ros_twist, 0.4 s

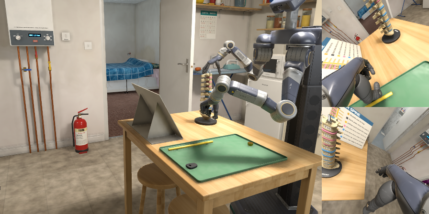R 352 -422 1039, 0 0 -100, 100 0 0, 96, tips 15 -12 123, 21 106 124, 4 106 125, -13 107 122, -28 104 102. L 485 156 871, -6 -3 -100, -38 92 0, 13, tips 17 -27 106, 17 -67 108, 6 -43 74, -10 -40 66, -22 -39 60. Base. Camera 822 1497 1275, -5 -97 -25, -100 5 1

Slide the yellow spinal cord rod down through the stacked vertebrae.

right_twist: {linear: {x: 0.000, y: 0.000, z: 0.000}, angular: {x: 0.00, y: 0.00, z: 0.00}}
right_gripper: {position: 0.096}
right_thumb: {thumb_x: 0.000, thumb_y: 0.000, thumb_z: 0.000}
right_index: {index_x: 0.000, index_y: 0.000, index_z: 0.000}
right_middle: {middle_x: 0.000, middle_y: 0.000, middle_z: 0.000}
right_ring: {ring_x: 0.000, ring_y: 0.000, ring_z: 0.000}
right_little: {little_x: 0.000, little_y: 0.000, little_z: 0.000}
left_twist: {linear: {x: 0.012, y: 0.079, z: -0.175}, angular: {x: 0.06, y: -0.13, z: 0.04}}
left_gripper: {position: 0.013}
left_thumb: {thumb_x: 0.000, thumb_y: 0.000, thumb_z: 0.000}
left_index: {index_x: 0.000, index_y: 0.000, index_z: 0.000}
left_middle: {middle_x: 0.000, middle_y: 0.000, middle_z: 0.000}
left_ring: {ring_x: 0.000, ring_y: 0.000, ring_z: 0.000}
left_little: {little_x: 0.000, little_y: 0.000, little_z: 0.000}
cmd_vel: {linear: {x: 0.000, y: 0.000}, angular: {z: 0.000}}
